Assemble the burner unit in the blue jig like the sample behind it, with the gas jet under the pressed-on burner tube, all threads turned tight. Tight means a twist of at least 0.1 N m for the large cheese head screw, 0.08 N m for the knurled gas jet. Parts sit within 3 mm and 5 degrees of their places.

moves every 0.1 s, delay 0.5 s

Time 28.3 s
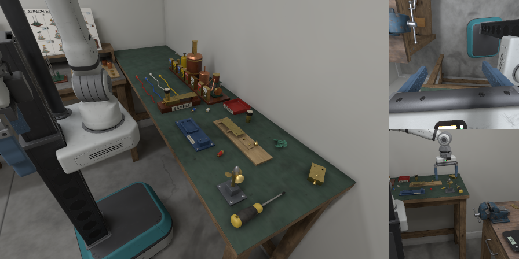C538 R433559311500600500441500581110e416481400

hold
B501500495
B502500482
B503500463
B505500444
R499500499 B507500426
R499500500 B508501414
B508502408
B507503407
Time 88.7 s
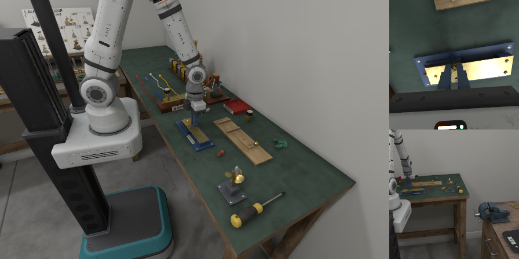C538 R505628424500600500536500407014e460488419

R500501500500477500500
R500501500500454500500
R500501500500445500500
R500501500500444500500
R500501500500444500500
R500501499500444500500
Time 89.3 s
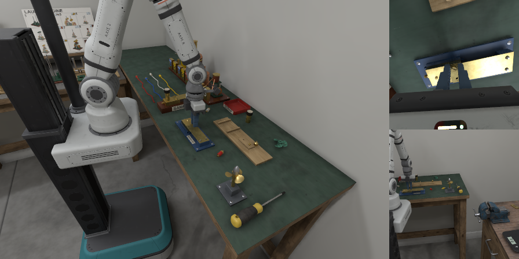C538 R505628424500600500532500405014e460488419

R500501499500444500500
R500501500500444500500
R500501500500444500500
R500501500500445500500
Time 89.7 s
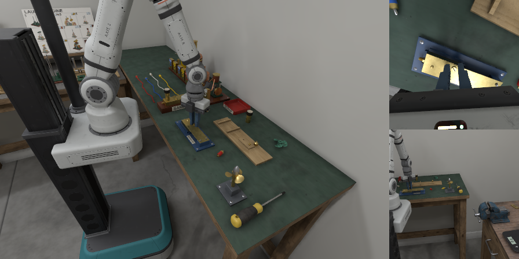C538 R505628424500600500587500451014e460488419

R501501500500445500500
R501501500500444500500
R500501500500444500500
R500501500500444500500
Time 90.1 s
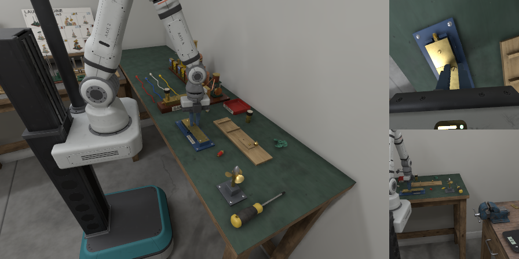C538 R505628424500600500595500532014e460488419

R500501500500444500500
R500501500500444500500
R501501500500444500500
R501501500500444500500
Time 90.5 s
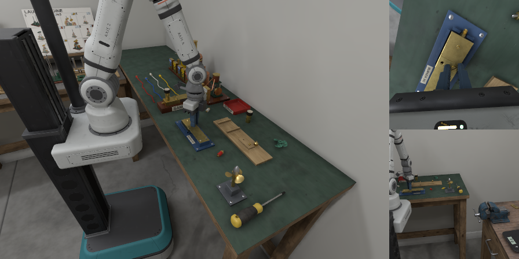C538 R505628424500600500542500591014e461488419

R501502500500444500500
R501501500500445500500
R500502500500445500500
R500502500500447500486
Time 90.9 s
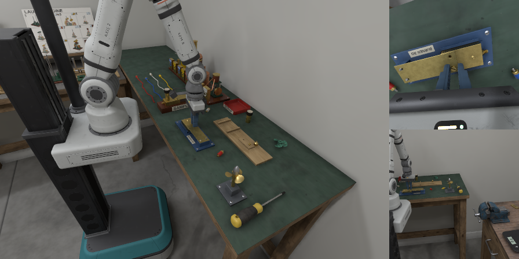C538 R505628424500600500461500592014e460488419

R500502500500463500500
R500502500500481500500
R500502499500493500500
R500502500500498500500
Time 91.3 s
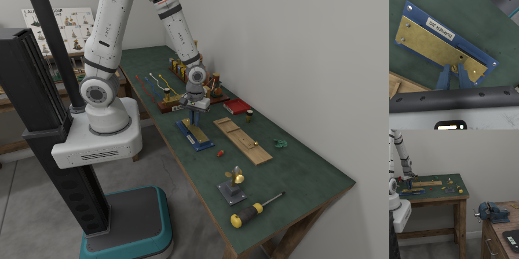C538 R505628424500600500406500534014e461488419

hold
hold
hold
hold
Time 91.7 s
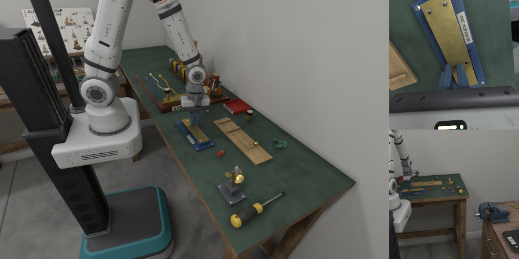C538 R505628424500600500402500480010e460488419

R500502500500525500500
R500502500500550500500
R500502500500560500500
R500502500500561500500
R500502500500562500500
R500502500500562500500
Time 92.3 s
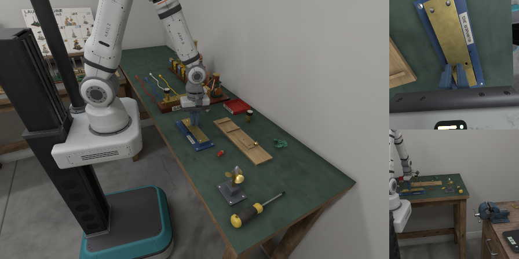C538 R505628424500600500403500477009e460488419

R500502500500562500500
R500502500500561500500
R500502500500561500500
R500502500500562500500
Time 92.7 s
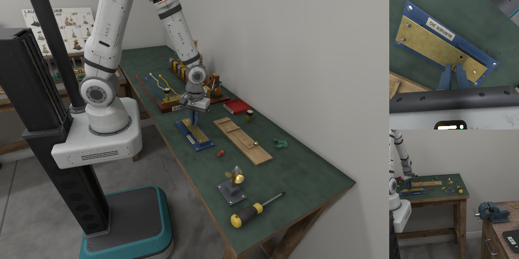C538 R505628424500600500415500553009e460488419

R500502500500562500500
R500502501500562500500
R500502501500561500500
R500502501500557500500
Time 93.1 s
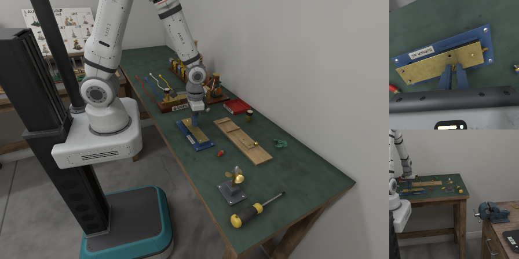C538 R505628424500600500487500599009e461488419

R500502501500537500500
R500502501500515500500
hold
hold
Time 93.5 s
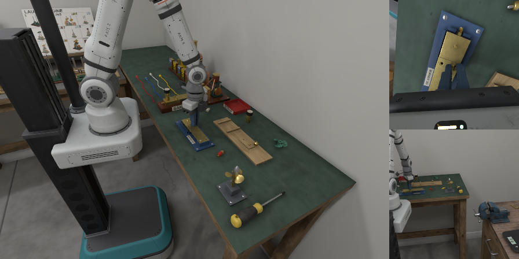C538 R505628424500600500569500572009e461488419

R500502500500518500500
R500502500500535500500
R500502500500542500500
R500502500500543500500
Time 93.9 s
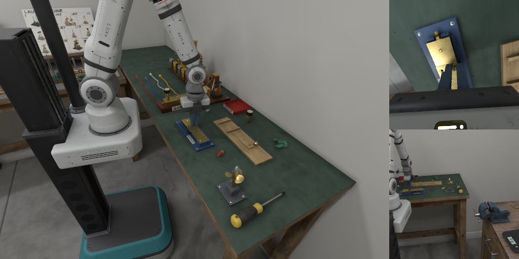C538 R505628424500600500596500527009e460488419

R500502500500543500500
R500502500500540500510
R500502500500529500506
R500502500500517500500
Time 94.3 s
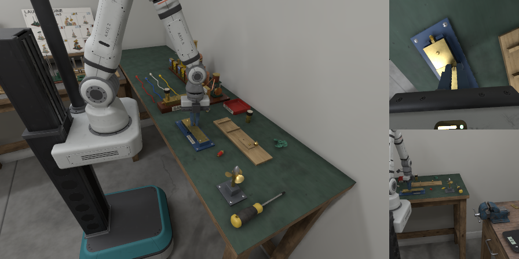C538 R505628424500600500600500503009e460488419

R499502501500508500500
hold
hold
hold
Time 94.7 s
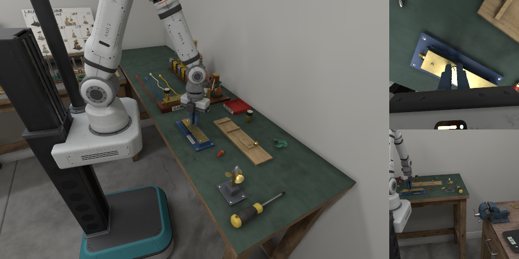C538 R505628424500600500585500447009e461488419

hold
hold
hold
R501495500
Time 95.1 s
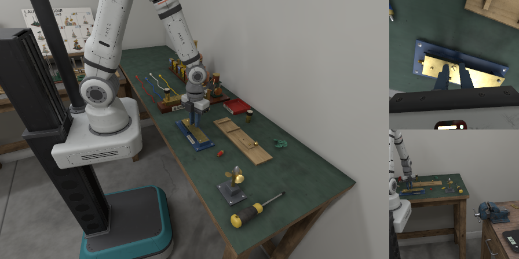C538 R505628424500600500576500435019e461488419

R503489499500499500500
R515483493500486500500
R527481487500472500506
R535486483500462500500
R536492483500457500500
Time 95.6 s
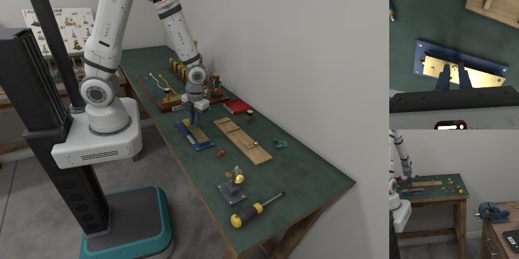C538 R505628424500600500576500435016e460488419

R535497483500454500500
R534498484500453500500
R532499484500453500500
R531500485500452500500
